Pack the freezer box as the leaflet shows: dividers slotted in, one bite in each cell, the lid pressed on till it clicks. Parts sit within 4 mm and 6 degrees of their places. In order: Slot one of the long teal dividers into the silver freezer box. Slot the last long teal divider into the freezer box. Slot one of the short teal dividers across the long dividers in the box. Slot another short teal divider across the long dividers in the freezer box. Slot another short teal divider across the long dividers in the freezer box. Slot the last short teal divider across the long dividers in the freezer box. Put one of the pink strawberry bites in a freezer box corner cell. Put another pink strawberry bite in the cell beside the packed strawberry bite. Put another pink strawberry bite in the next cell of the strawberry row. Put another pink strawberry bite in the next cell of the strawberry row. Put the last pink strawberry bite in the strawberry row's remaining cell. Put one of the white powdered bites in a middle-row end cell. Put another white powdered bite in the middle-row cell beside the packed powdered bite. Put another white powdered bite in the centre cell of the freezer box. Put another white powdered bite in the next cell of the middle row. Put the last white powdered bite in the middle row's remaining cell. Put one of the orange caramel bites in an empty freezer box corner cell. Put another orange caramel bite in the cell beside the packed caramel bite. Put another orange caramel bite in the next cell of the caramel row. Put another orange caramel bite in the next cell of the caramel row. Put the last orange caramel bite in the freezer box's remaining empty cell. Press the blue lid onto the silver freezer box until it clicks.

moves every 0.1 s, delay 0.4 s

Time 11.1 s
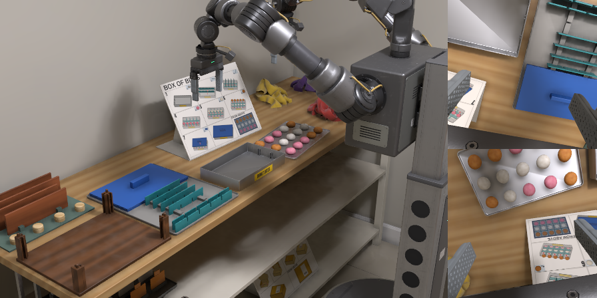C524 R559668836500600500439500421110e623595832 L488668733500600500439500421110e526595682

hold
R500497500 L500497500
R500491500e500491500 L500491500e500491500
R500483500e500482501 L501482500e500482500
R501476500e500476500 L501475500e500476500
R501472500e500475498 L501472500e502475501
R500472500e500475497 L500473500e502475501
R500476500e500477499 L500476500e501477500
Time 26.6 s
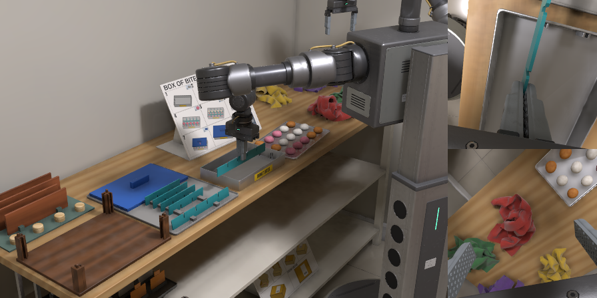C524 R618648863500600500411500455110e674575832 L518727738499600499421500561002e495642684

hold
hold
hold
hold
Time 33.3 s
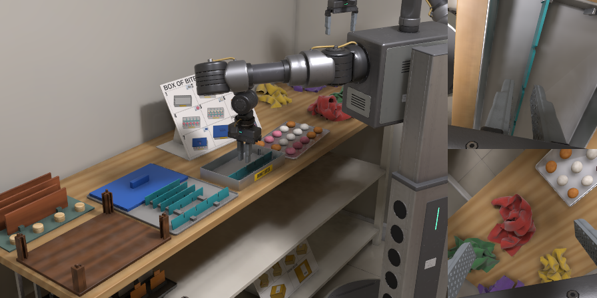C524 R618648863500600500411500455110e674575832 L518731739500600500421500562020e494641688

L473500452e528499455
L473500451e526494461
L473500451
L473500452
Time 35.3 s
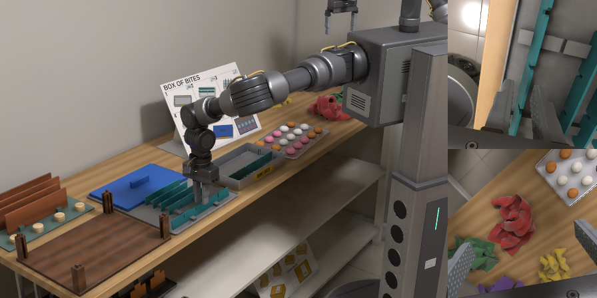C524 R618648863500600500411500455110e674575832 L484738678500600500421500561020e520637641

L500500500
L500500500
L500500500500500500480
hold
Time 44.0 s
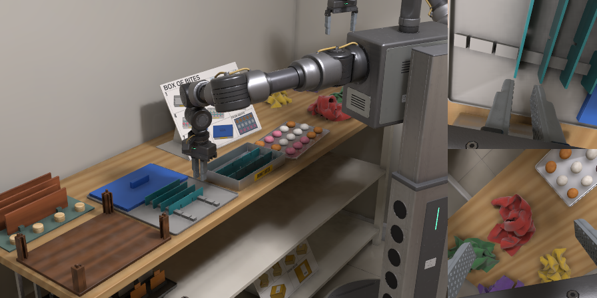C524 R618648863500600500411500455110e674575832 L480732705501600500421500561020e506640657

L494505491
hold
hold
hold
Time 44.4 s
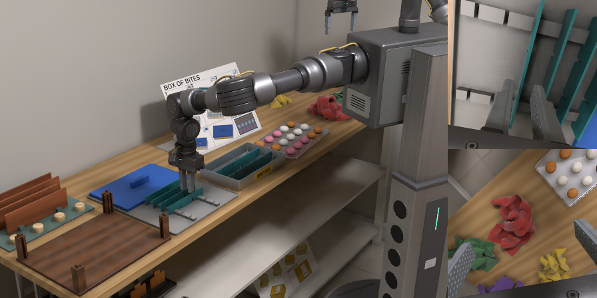C524 R618648863500600500411500455110e674575832 L472734690500600500421500561020e511640651

L501509501
L500517501
L500518501
L500514500
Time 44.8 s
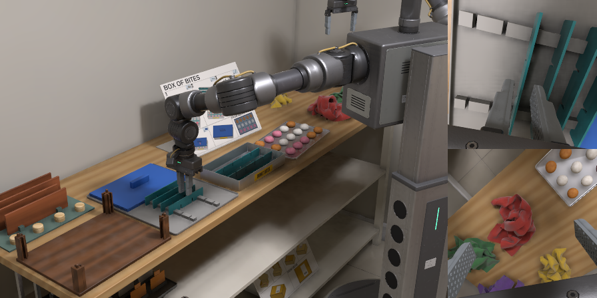C524 R618648863500600500411500455110e674575832 L471735689500600500421500561020e511640651

hold
L500502500
hold
hold
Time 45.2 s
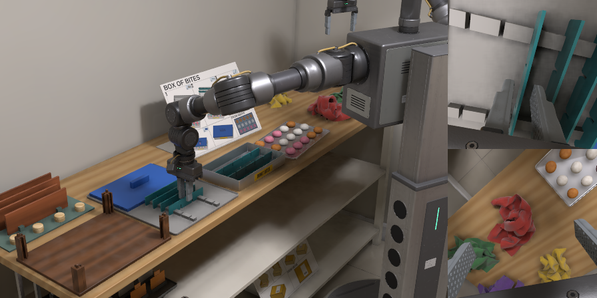C524 R618648863500600500411500455110e674575832 L471741689500600500421500561020e509641653

hold
L501500500500500500480
hold
hold
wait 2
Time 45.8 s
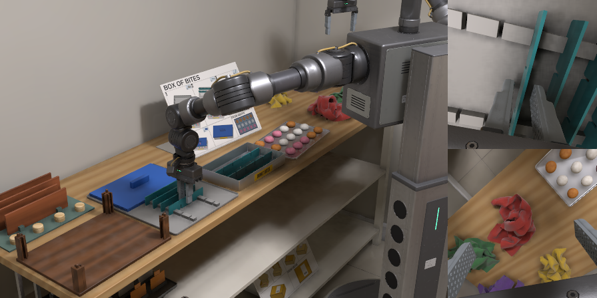C524 R618648863500600500411500455110e674575832 L471742689500600500421500561020e509641654

hold
L500491500
L500476500
L503468504500503500500
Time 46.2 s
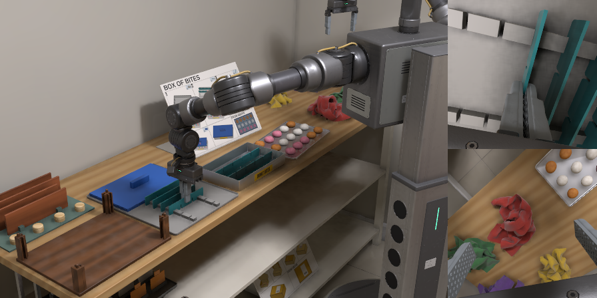C524 R618648863500600500411500455110e674575832 L471742689500600500421500561002e509641654

L508469509500508500500
L511476515499514500500e500491500
L513485519499517500500e497488504
L514492521499519500500
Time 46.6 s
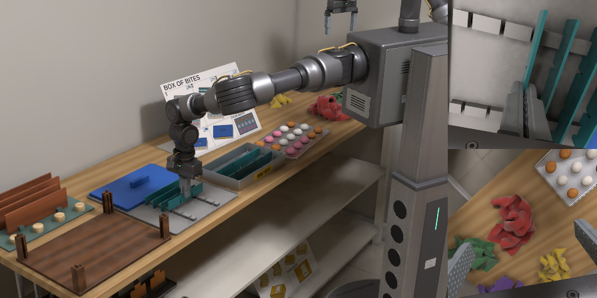C524 R618648863500600500411500455110e674575832 L471736689500600500421500562002e510640652

L515495521500520500500
L515496521500520500500e495495507
L516498521500519500500
L516499521500519500500
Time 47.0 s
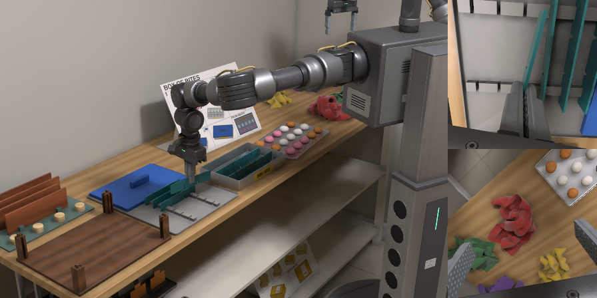C524 R618648863500600500411500455110e674575832 L475728696499600499435500576002e511637651

L515499522500519500500
L515500521500519500500
L515500521500519501500
L515500521500520501500
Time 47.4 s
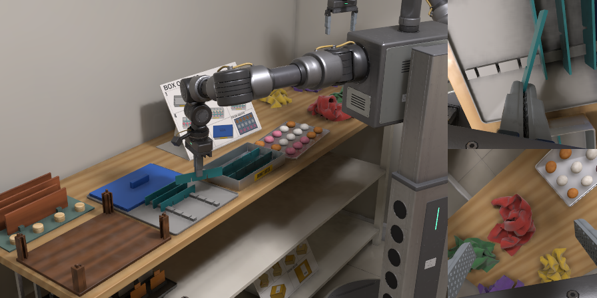C524 R618648863500600500411500455110e674575832 L482727704499600499459500591002e508635655

L515499521500520500500
L515500521500519500500
L516500521500519500500
L516500521500519500500
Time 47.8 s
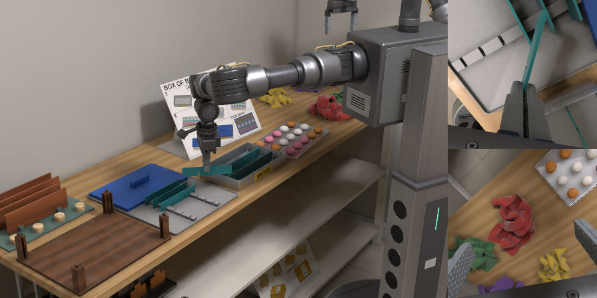C524 R618648863500600500411500455110e674575832 L488726713498600500486500599002e505636659

L515500521501519501500
L515500521501519501500
L516501522500520500500
L515502521500520500500
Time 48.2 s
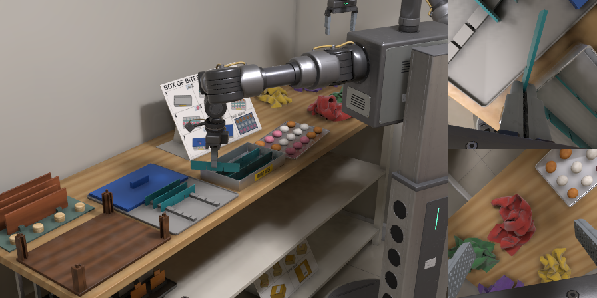C524 R618648863500600500411500455110e674575832 L494727722497600500514500599002e502637665

L515504521500519500500
L514506519500517500500
L513510517500513500500
L509510512501508501500
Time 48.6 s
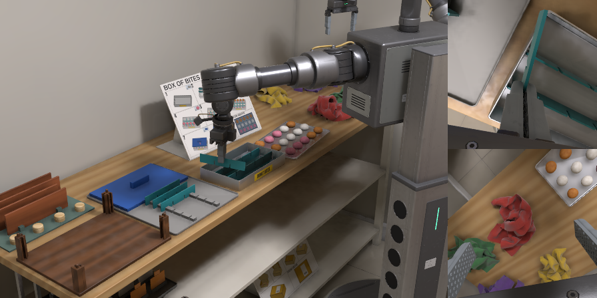C524 R618648863500600500411500455110e674575832 L500727731497600502541500591002e499639672

hold
hold
hold
hold
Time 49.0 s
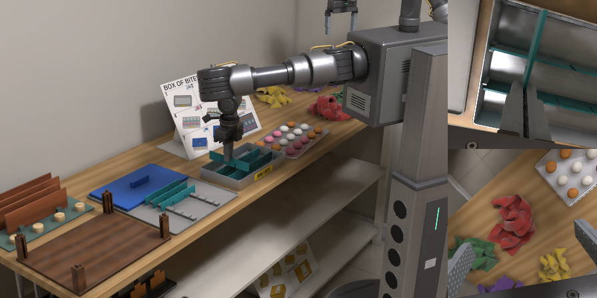C524 R618648863500600500411500455110e674575832 L506730738497600502560500580002e496641681

hold
hold
L500501501
L498502502
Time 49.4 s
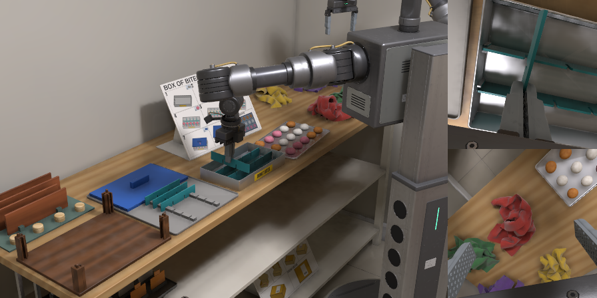C524 R618648863500600500411500455110e674575832 L506731739496600503561500579002e495642682

L498504502
L499504501
L501504499500500501500
L503504498
L503504498500501500500
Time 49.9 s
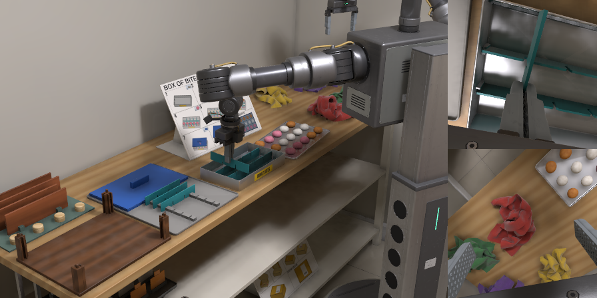C524 R618648863500600500411500455110e674575832 L505731739496600503561500579002e495642682

L501504500499501498500
L500505501498500497500
L499505501498499497500
L499505500498500498500
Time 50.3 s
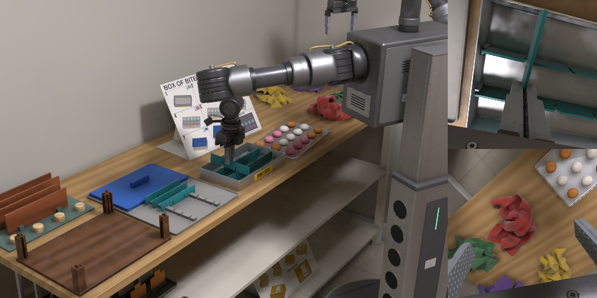C524 R618648863500600500411500455110e674575832 L506733739496600503561500579002e495643683

L499505500
L500505500
L500505500
L500505500
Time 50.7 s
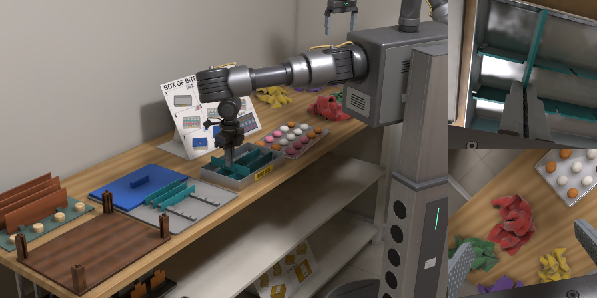C524 R618648863500600500411500455110e674575832 L506735739499600501561500579002e495643684

L500505500
L501505500
L501505500
L500505500
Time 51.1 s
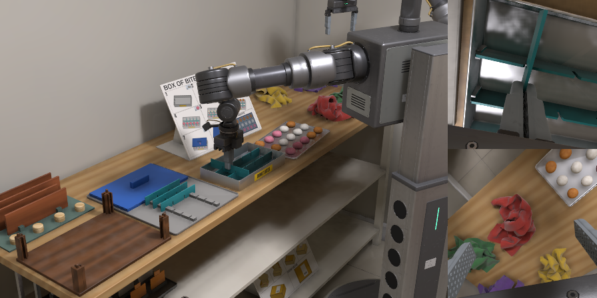C524 R618648863500600500411500455110e674575832 L506738739500600500561500579002e495644685

L500505500
L500505500
L500506500
L500505500
